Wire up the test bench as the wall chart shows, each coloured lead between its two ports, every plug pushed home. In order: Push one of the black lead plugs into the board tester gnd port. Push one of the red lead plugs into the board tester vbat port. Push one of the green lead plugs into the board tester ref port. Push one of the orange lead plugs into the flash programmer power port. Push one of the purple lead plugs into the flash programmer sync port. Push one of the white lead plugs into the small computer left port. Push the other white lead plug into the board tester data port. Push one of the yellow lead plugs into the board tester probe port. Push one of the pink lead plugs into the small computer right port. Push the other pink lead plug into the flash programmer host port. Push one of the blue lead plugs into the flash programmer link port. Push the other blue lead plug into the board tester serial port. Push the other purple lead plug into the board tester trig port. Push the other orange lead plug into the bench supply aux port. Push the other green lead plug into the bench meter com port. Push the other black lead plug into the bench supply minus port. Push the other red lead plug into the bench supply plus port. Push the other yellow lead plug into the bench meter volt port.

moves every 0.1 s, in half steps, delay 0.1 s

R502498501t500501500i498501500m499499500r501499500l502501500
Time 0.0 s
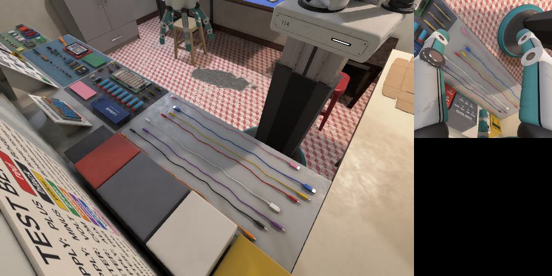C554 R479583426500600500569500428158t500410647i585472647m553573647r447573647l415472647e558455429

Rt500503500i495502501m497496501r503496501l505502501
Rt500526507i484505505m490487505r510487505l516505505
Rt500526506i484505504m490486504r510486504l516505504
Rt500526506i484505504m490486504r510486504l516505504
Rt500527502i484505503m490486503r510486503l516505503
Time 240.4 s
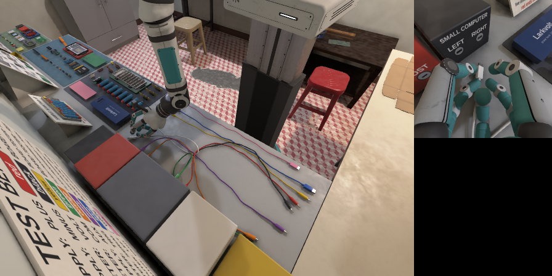C554 R423658378422562490542564565026t500471646i528491647m507510647r512483593l488496646e474517387

R514488515500530500500
R517488519500534500500
R516492520500536500500
R517496523500536500500
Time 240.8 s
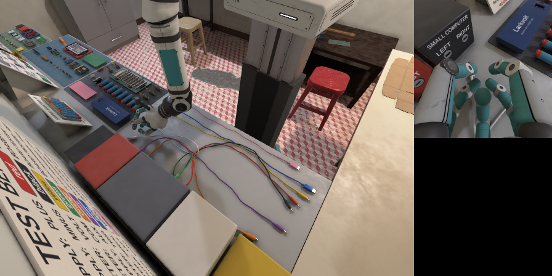C554 R426655382422562507555564554025t500471646i528491647m507510647r512483593l488496646e478515382

R517500523502538501500
R515500524502538501500
R515502524500536500500
R515502524500536500500
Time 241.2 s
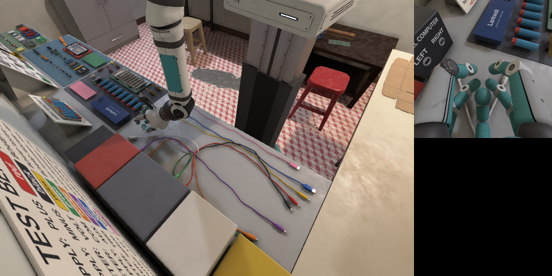C554 R429656388426562528567564537025t500471646i528491647m507510647r512483593l488496646e482515377

R515502524500536500500
R513502524500536500500
R512502521500532500500
R511502517501526498500
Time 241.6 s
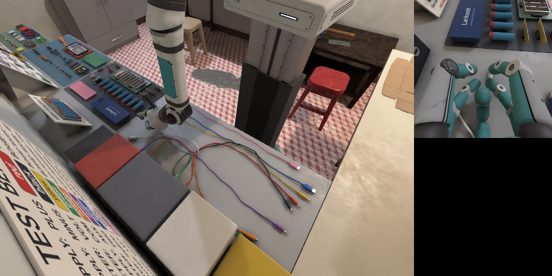C554 R432657393436562546575564518025t500471646i528491647m507510647r512483593l488496646e484517374

R508500513501520498500
R503500510500512500500
R502500507500506500500
hold
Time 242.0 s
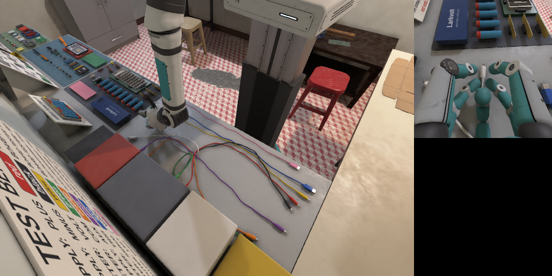C554 R434657395443562554577564509025t500471646i528491647m507510647r512483593l488496646e484518374

hold
hold
hold
R499498504
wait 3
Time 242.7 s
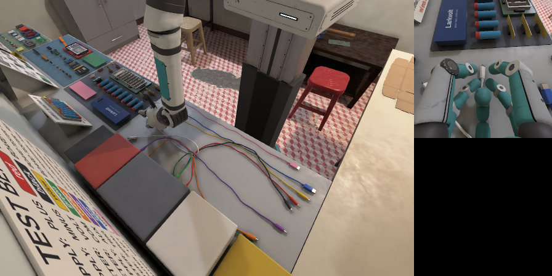C554 R434657395443562554577563508025t500471646i528491647m507510647r512483593l488496646e483518375

R499506504501502503500
R497516503503504503500
R494524504505506504500
R492526504503506503500
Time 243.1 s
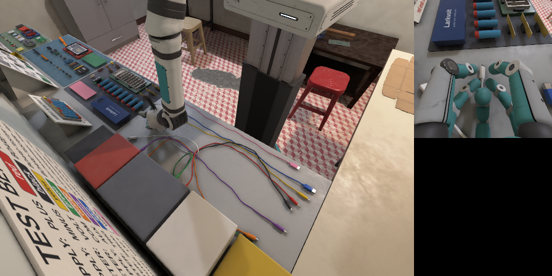C554 R433659396443560556576565508025t500471646i528491647m507510647r512483593l488496646e484521374

R494522506501504503500
R495516507
R498510506
R499504502
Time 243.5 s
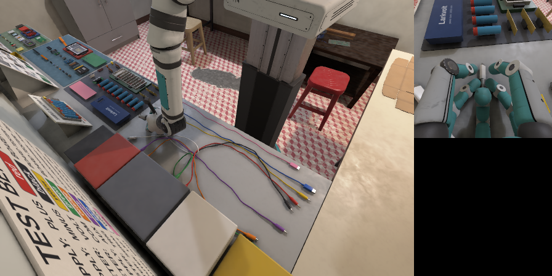C554 R432664397444559558575566507025t500471646i528491647m507509647r512483593l488496646e483527375

Rl500500501
Rm499502500l500501501
Rm498503500
Rm497504501l499502501
Rm494499499l503504499
Rm494500499l502505499
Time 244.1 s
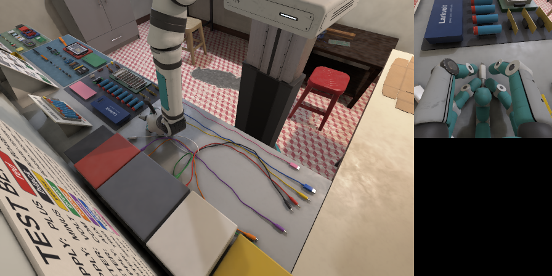C554 R432664397444559558575566507025t500471646i528491647m507509646r512483593l490496647e483528375

hold
Rm495499499l503504499
hold
hold
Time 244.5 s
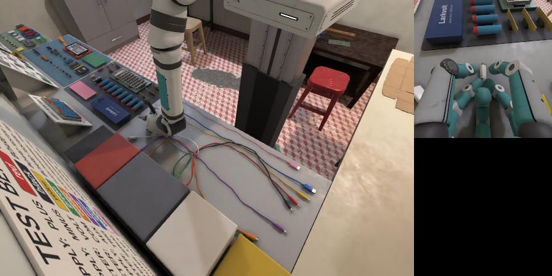C554 R432664397444559558575566507024t500471646i528491647m505508646r512483593l492498646e483528375

hold
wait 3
R499498504
R501496504
R500492506m499497498l502500498
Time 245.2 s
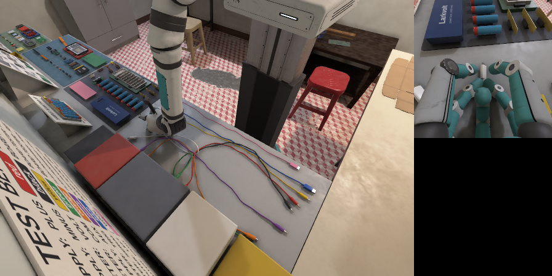C554 R431664397444559558575566507023t500471646i528491647m504508646r512483593l492499647e483528375

R500490511m499494498l503498498
R502490518498502499500m499494498l503499498
R504494525498504499500m499497499
R505496527499504497500m499499499l502502499
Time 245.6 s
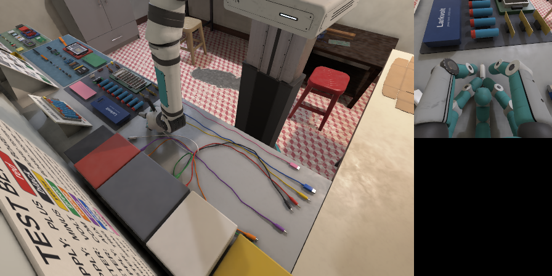C554 R432662399444559558576565506022t500471646i528491647m505505646r512483593l492496646e483526376

R507496528499504497500
R510498527
R512500525498502499500
R510500520498502499500
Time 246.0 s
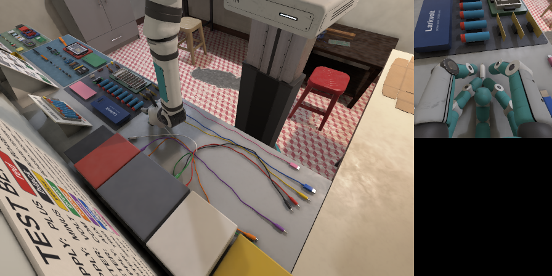C554 R433662404446560559576564504023t500471646i528491647m505506646r512483593l492496647e481524378

R508498513498502499500
hold
hold
hold
